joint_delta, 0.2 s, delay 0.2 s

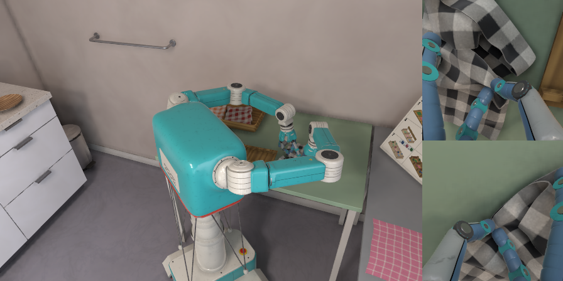R joints 83 39 -81 82 93 -77 -59, 512 -131 14, -4 7 -100, -45 89 8, 1, tips 0 -6 123, 84 0 118, 0 8 123, -83 0 118. L joints 83 20 -70 82 81 -81 77, 467 -36 46, 5 -17 -98, -100 0 -5, 0, tips 0 6 123, 76 0 122, 0 -7 124, -75 0 122. Torso joints 370. Base. Camera -340 -948 1095, 31 72 -62, 88 -46 -9

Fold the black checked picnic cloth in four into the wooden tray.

R500500500500500499500499t500517489i494500503m500474482r506500503 Lt500477483i500500500m500532473r500500500 B500500500
